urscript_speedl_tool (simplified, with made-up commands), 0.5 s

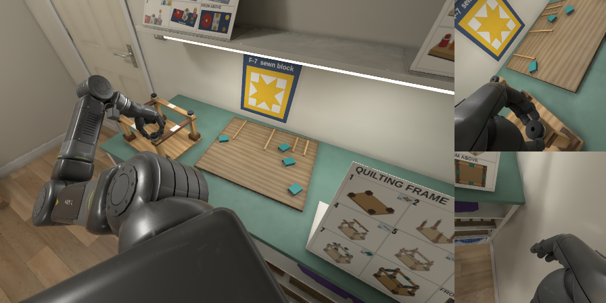R 431 414 -278, -24 97 -8, 92 26 30, 96, tips 15 -12 123, 21 106 124, 4 106 125, -13 107 122, -28 104 102. L -274 447 523, -1 100 0, -84 -1 -54, 25, tips 15 -26 125, 25 -66 126, 6 -67 125, -10 -41 57, -22 -41 52. Base. Head 62 46. Camera 618, 0 72 70, 100 0 0

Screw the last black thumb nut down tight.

right: speedl(in_tool([-0.001, 0.000, 0.000, 0.00, 0.00, 0.00]), a=5)
right: rq_move(0)
right: set_thumb([0.000, 0.000, 0.000])
right: set_index([0.000, 0.000, 0.000])
right: set_middle([0.000, 0.000, 0.000])
right: set_ring([0.000, 0.000, 0.000])
right: set_little([0.000, 0.000, 0.000])
left: speedl(in_tool([0.001, -0.001, 0.000, -0.01, 0.00, -1.88]), a=5)
left: rq_move(169)
left: set_thumb([-0.001, 0.007, 0.000])
left: set_index([-0.002, -0.009, 0.000])
left: set_middle([0.000, -0.004, 0.000])
left: set_ring([0.000, 0.000, 0.016])
left: set_little([0.000, 0.002, 0.008])
set_base([0.000, 0.000, 0.000])
set_head([0.00, 0.00])
